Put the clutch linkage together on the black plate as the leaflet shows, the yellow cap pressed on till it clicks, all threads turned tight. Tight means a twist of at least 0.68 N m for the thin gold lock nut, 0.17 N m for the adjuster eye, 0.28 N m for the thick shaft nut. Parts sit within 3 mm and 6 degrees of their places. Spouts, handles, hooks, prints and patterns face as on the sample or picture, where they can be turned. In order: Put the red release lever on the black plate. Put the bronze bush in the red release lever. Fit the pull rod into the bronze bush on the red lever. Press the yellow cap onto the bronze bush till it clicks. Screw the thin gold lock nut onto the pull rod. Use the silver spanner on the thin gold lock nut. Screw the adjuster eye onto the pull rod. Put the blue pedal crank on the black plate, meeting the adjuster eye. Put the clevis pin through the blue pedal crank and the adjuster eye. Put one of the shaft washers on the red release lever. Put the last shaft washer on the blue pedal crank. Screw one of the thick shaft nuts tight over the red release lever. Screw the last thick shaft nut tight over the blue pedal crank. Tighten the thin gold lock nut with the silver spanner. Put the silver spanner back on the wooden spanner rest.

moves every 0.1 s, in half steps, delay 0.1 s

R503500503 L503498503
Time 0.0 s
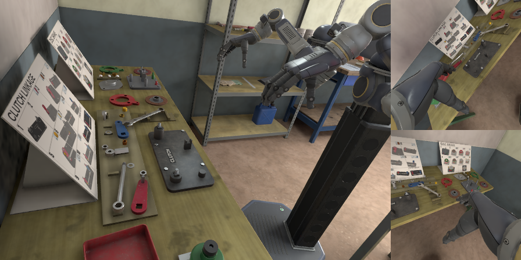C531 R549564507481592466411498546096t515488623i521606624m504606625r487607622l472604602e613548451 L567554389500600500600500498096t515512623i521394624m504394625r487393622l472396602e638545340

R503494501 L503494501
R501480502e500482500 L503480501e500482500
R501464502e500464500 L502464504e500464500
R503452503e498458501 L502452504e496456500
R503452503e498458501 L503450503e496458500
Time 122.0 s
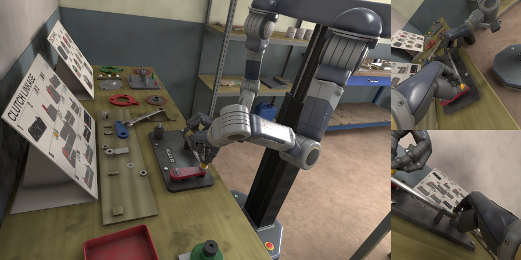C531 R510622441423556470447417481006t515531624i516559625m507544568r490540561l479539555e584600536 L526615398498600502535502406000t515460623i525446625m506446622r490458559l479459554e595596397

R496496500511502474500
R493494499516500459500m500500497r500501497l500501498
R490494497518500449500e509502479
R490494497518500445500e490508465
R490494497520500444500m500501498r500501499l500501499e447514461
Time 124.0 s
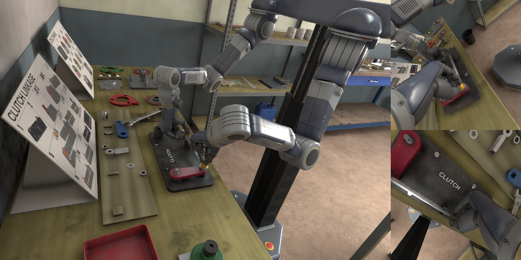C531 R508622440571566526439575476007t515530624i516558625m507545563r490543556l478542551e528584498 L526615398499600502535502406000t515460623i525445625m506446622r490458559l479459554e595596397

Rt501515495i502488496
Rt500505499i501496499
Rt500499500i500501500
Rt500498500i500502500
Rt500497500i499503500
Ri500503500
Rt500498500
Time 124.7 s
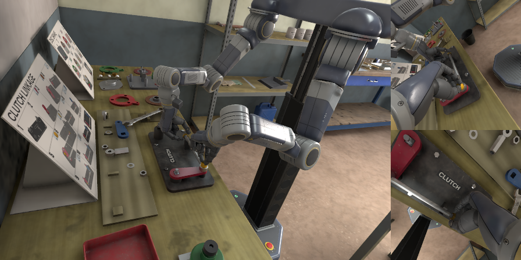C531 R507622440571566526439575476012t515527625i515561625m507545563r490543556l478542551e528584498 L526615398499600502535502406000t515460623i525445625m506446622r490458559l479459554e595596397

Rt500499500i500502500m500500502r500499501l500499501
R500500500499500503500t500501500i500502500r500500503
R500498500495500515500i499503500m500499507r500499504l501498505
R503496501490500528500m500499504r500500505l501499504
R508496503485500543500m500499507r500498505l501499506
R510496504481500553500m499500505r500500503
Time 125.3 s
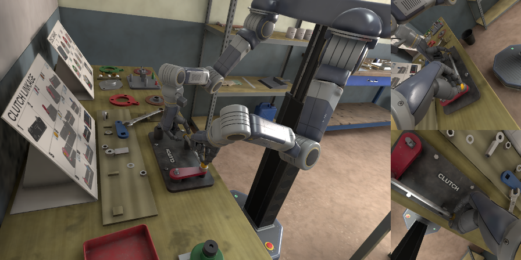C531 R507622440560577522428564472014t515526625i515566625m507544568r490542561l478540555e533589504 L526615398499600502535502406000t515460623i525445625m506446622r490458559l479459554e595596397

R510494504479500558500m499500505r500500502l500499504
R510494504479500558500r500500502l500500502
R510496503479500558500m500500502
R510498503479502558500
R510500504479502558500r500499501
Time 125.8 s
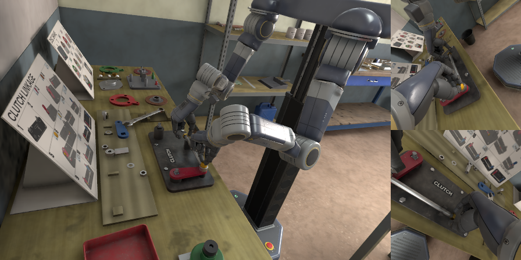C531 R508622441510599503407510465014t515526625i515567625m506543574r490541565l478539559e553600518 L526615398499600502535502406000t515460623i525445625m506446622r490458559l479459554e595596397

R510502504479500558500
R510504504479500560500
R510504503479500560500
R510506503479500558500
R510510503480500556500e554486536
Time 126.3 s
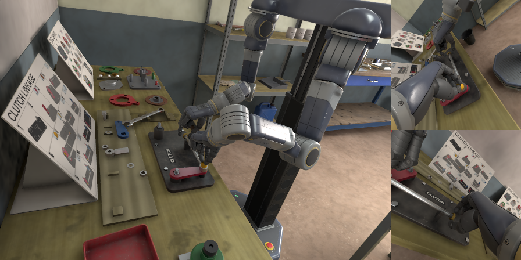C531 R509621441456588483417453470014t515526625i515567625m506543574r490540566l478539559e585601531 L526615398498600502535502406000t515460623i525445625m506446622r490458559l479459554e595596397

R510514503482500555500e507492534
R505514502480500556500e485500521
R505512502479500558500
R504508500479500560500
R503506497480500551500
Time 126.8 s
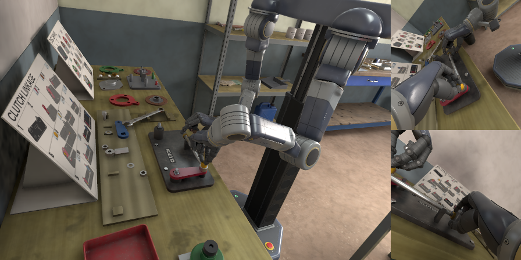C531 R510623442419549470454413483014t515526625i515567625m506543574r490540566l478539559e582601534 L526615398498600502535502406000t515460623i525445625m506446622r490458559l479459554e595596397

R503504497484500539500
R502502499491500525500
hold
hold
R498502501499500503500t500503500i500499500
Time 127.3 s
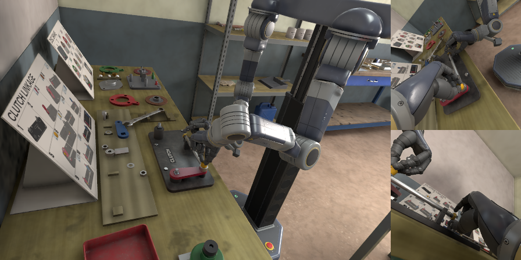C531 R510622441409524466478403492014t515526625i515567625m506543574r490540566l478539559e576602529 L526615398498600502535502406000t515460623i525445625m506446622r490458559l479459554e595596397

R498502501498500505500t500506500i501496500
R500500500i500496500
Rt499503500i500496500
Rt500500499i500496500
Ri500496500
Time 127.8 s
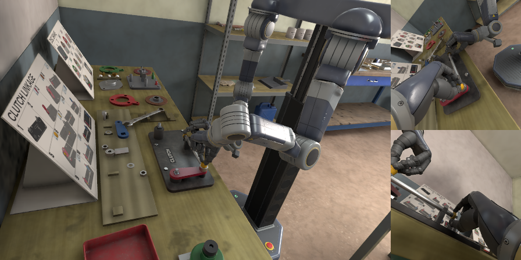C531 R510622441409521465480402493008t515530625i515563625m506543574r490540566l478539559e575602529 L526615398498600502535502406000t515460623i525445625m506446622r490458559l479459554e595596397

R497498499504500488500i500495500
R497496499509500475500i500497500
R496494500516500461500t501508498i501494498m500500499
R494492500519500451500t501516496i502487495m500500497r500500497l501500498
R494492500519500447500t502522493i504481492
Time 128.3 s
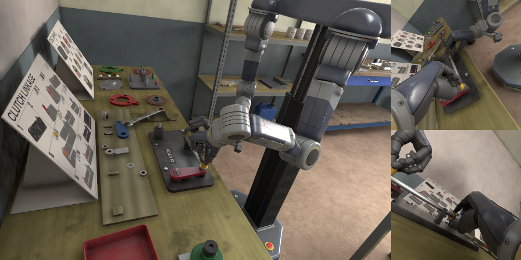C531 R509622441416544469459410485008t515529624i516560625m506543574r490540566l478539559e583601535 L526615398498600502535502406000t515460623i525445625m506446622r490458559l479459554e595596397

R495492498518500445500i503483493m500500497r500500497l501500497
R495490498519500447500i503483493m500500497r500500497
R494490496520498449500t501518494m500500497l501500498
R492492497519498447500m500500497r500500497l500500498
R492496497520500444500i502484494m500500497r500500497l500500498
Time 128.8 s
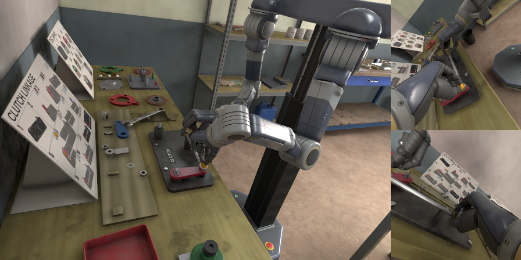C531 R509622441448583480422445472005t516531624i517558624m506544569r490540561l479539556e582601532 L526615398498600502535502406000t515460623i525445625m506447622r490458559l479459554e595596397

R491498495520498444500
R493498494520498444500m500500497r500501497l500501498
R493498494520498444500t501518494m500500497l500501498
R491500495520498444500
R490500496520498444500
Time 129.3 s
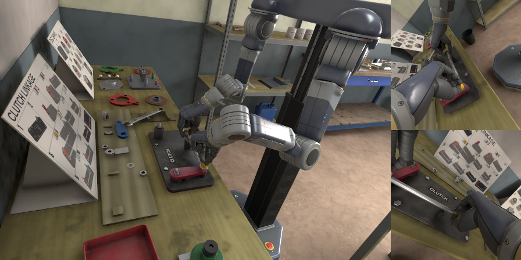C531 R508622441497600498406496465000t515537622i517553623m506544565r490541557l478540552e557601518 L526615397499600502535502406000t515460624i524446625m506447622r490458559l479459554e595596397

R490500496521500446500t502514495i502488495m500501498r500501499l500501499
R491502495521500446500
R492504497520500444500
R492504497518500445500i502488495r499502499
R492504497517500447500
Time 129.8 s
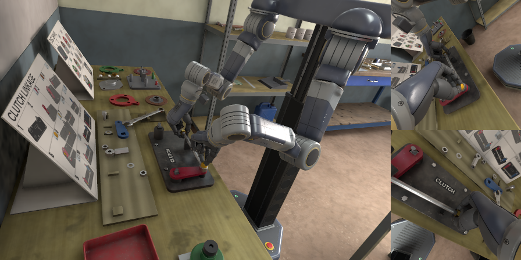C531 R508622441542589516416545469000t515540622i517551623m506545563r490542556l478541551e540594506 L526615397499600502535502406000t515461624i524446625m506447622r490458559l479459554e595596397

R494504496516500455500
R495502498512500467500t502512495
R497502499506500482500
hold
R500500500500500500500t502512496
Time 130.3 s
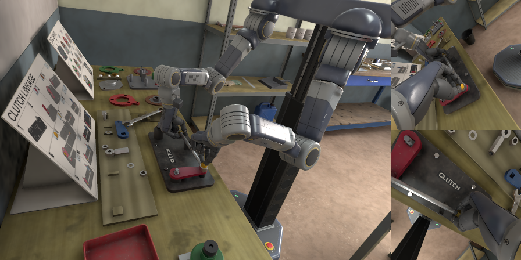C531 R507622440571566526439575476000t515541622i517551623m506545563r490543556l478542551e530585496 L526615397499600502535502406000t515460624i524446625m506447622r490458559l479459554e595596397

hold
Rt502510497i502491496
Rt501504499i501496499
Rt500499500i500501500
Rt500498500i499502500
Rt500497499i499503499
Rt500496500i499503500
Rt500492501i499509501m500500502r500499502l500499503
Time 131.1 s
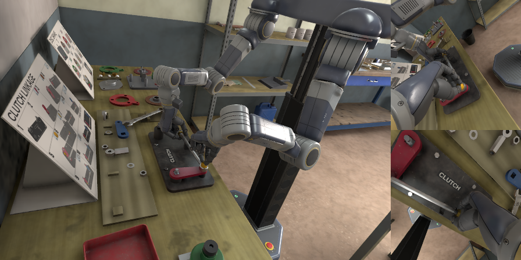C531 R507622440571566526439575476000t515538622i517555623m506545563r490543556l478542551e530585496 L526615397499600502535502406000t515460623i524446625m506447622r490458559l479459554e595596397

Rt500491502i499511502m500499507r500498506
Ri499512502m500499505r500498504l501497504
Rt500495501i499509501m500497505r501497504l501499504
Rm500500505r500499505
R501498502496500512500i499502500m500500505l500500503
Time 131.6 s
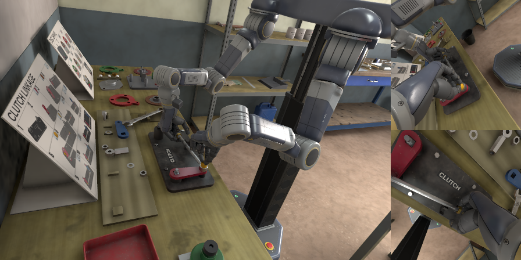C531 R507622440571566526439575476013t515529624i515571626m507543569r490540561l478539556e530585496 L526615398499600502535502406000t515460623i525445625m506447622r490458559l479459554e595596397

R503496503492500527500i499499500
R508496503485500543500m500500502r500500502l500500502
R508494503481500553500i500495500r500500501l501500501
R510494504478500557500i501495500l501500501
R510494504479500558500i501494500
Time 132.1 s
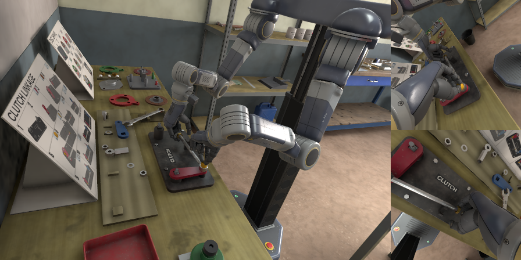C531 R508622441548586518420551470015t515527624i514572626m507543573r490540566l478539559e538592504 L526615398499600502535502406000t515460623i525445625m506447622r490458559l479459554e595596397

R510496504479500558500i501494499
R512496504479500558500
R512498504477500559500i500495499
R510500504477500559500m500501501
R510502504479502560500
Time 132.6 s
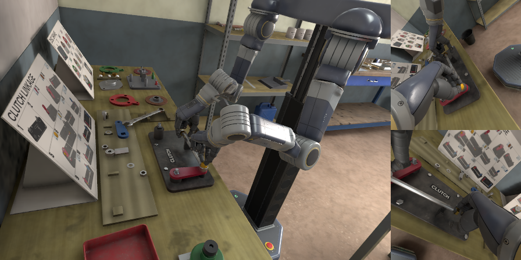C531 R508621441489599495407488465012t515527624i515565625m507543574r490540566l479539559e568602523 L526615397499600502535502406000t515460623i524446625m506447622r490458559l479459554e595596397

R510504504479502560500i500499500
R510506503479500558500i500502500
R510510503480500558500i500503500e551486540
R510512503480500558500e516492533
R507512501479500558500
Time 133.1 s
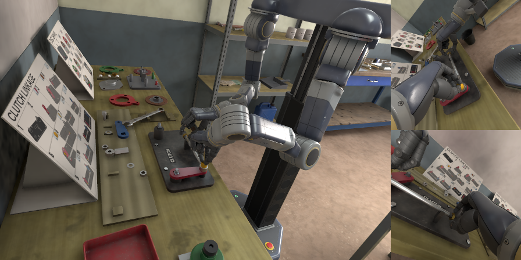C531 R509621441439576477428435474013t515527624i515566625m507544575r490540566l479539559e585600536 L526615398498600502535502406000t515460623i525445625m506446622r490458559l479459554e595596397

R504512500477500561500
R504510498477500561500
R504506498480498551500
R502504499485498538500
R500504500492500523500
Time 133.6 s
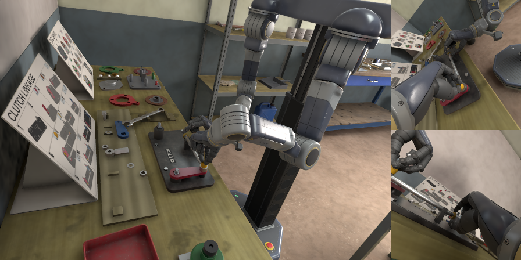C531 R510622441411531466471405489013t515527624i515566625m507544575r490540566l479539559e577602531 L526615398498600502535502406000t515460623i525445625m506446622r490458559l479459554e595596397

hold
hold
R500500500499500503500t500502500i500499500
R500500500498500505500t500504500i500496500
R499500498498500505500
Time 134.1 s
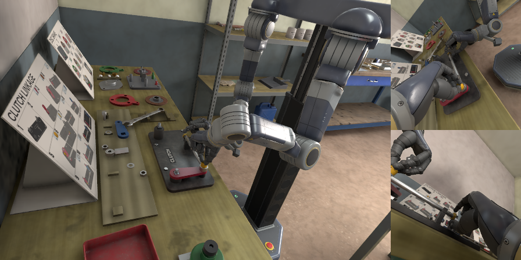C531 R510622441409522465479403492012t515528624i515566625m507544575r490540566l479539559e575602529 L526615398498600502535502406000t515460623i525445625m506446622r490458559l479459554e595596397

Rt500499500i500496500
Ri500496500
R498498501501500497500i500496500
R498498501505502487500i500496500
R498498501509502475500i500496500
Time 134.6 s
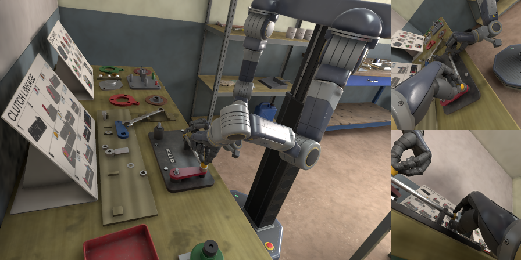C531 R510622441409522465479403492010t515527624i516560625m507544575r490540566l479539559e576602530 L526615398499600502535502406000t515460623i525445625m506446622r490458559l479459554e595596397

R496494500514500460500t501504499i501496499
R494492500518500449500t501512497i502489496m500500497r500501498l500500498
R494494500521500446500t502519495i503482493r500500497
R495494498521500446500t501521494i503482493m500500497l501500497
R494490496519500447500i503482493m500500497r500500497
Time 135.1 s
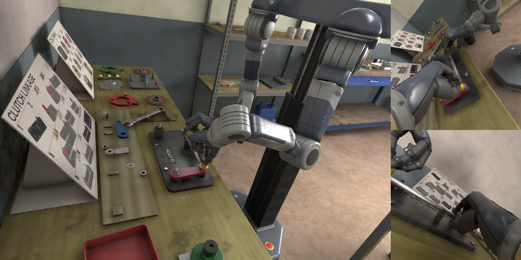C531 R509622441427563473441422479007t516529624i516558625m507544572r490540564l479539558e584600536 L526615398498600502535502406000t515460623i525445625m506446622r490458559l479459554e595596397

R494490496519498447500m500500497r500500497l501501498
R494492496518498445500m500500497l501500498
R492494497520498444500m500500497r500500497l500500498
R491498495520498444500
R491500495520498444500t502519494i503486494m500500497r500501497l500500498
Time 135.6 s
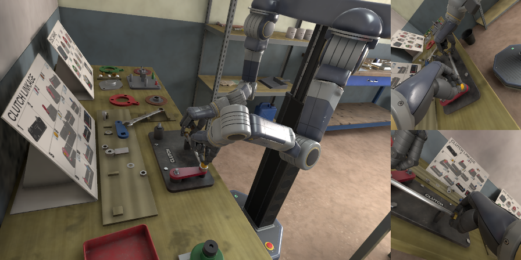C531 R508621441468594487412465468004t515531624i516555624m507544568r490540560l479539554e573602526 L526615398498600502535502406000t515460623i524446625m506447622r490458559l479459554e595596397

R491498495520498444500
R491498495521498446500t501517495i502487495m500500497r500501498l500501498
R491500495521500446500
R491502495520500444500t501514495m500501497r500501499
R491502495520500444500t502513495i502486494r500501499l500501499
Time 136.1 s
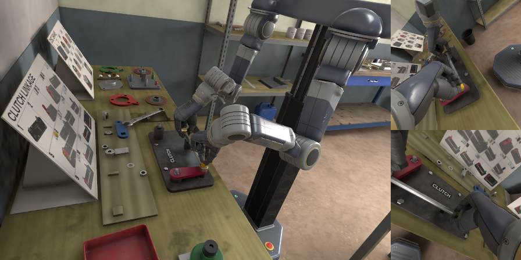C531 R508622441513599505407514465000t515538622i517552623m507544564r490541557l478540552e553600513 L526615397499600502535502406000t515460624i524446625m506447622r490458559l479459554e595596397

R492502497520500444500
R492504497518500445500
R492504497517500447500i502488495r499501499l500501499
R494504496515498457500
R495504498513500469500t502513496i502489496
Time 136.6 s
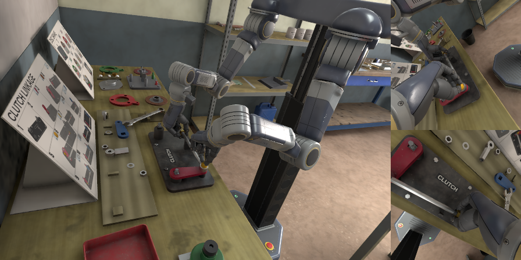C531 R508622440563574523431567474000t515539622i517550623m507545562r490542556l478542551e534587497 L526615397499600502535502406000t515461624i524446625m506448622r490458559l479459554e595596397

R497502499506500482500r500501500
Ri502488495
R501500502500500500500t502514495i502487495
hold
Rt502511496i502490496
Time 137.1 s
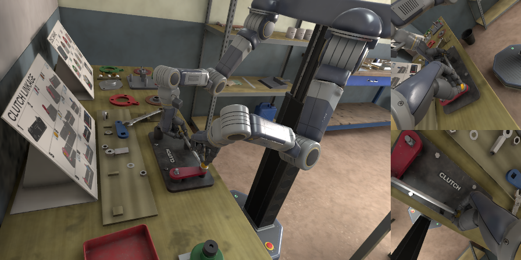C531 R508622440571566526439576476000t515540623i517550624m507545562r490543556l478542551e532585495 L526615397499600502535502406000t515460624i524446625m506447622r490458559l479459554e595596397

Rt501504499i501496499
Rt500499500i500501500
Rt500498500i500502500
Rt500497500i499503499
Rt500496500i499503499
Rt500492501i498511500m500499505r500498503l501498503
Rt500492501i498513501m500499504r500499503l500499503
